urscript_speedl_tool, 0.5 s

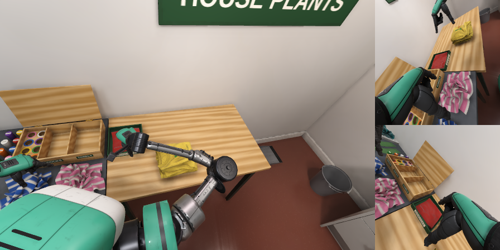R -221 695 434, -13 98 13, -66 -18 73, 64, tips 15 -8 124, 15 99 126, 6 43 74, -10 40 66, -22 39 60. L -540 723 292, 4 100 7, -60 8 -79, 63, tips 15 6 125, 15 -100 125, 6 -44 74, -10 -40 66, -22 -39 59. Base. Camera 971, 8 76 64, 99 -10 0

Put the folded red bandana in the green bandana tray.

speedl(in_tool([0.022, -0.021, -0.019, -0.06, 0.00, -0.11]), a=5) # right
rq_move(65) # right
set_thumb([0.000, -0.007, -0.003]) # right
set_index([0.000, 0.005, -0.002]) # right
set_middle([0.000, 0.000, 0.000]) # right
set_ring([0.000, 0.000, 0.000]) # right
set_little([0.000, 0.000, 0.000]) # right
speedl(in_tool([0.004, -0.001, -0.010, 0.02, -0.01, -0.04]), a=5) # left
rq_move(70) # left
set_thumb([0.000, 0.009, -0.003]) # left
set_index([0.000, -0.009, -0.004]) # left
set_middle([0.000, 0.000, 0.000]) # left
set_ring([0.000, 0.000, 0.000]) # left
set_little([0.000, 0.000, 0.000]) # left
set_base([0.000, 0.000, 0.000])
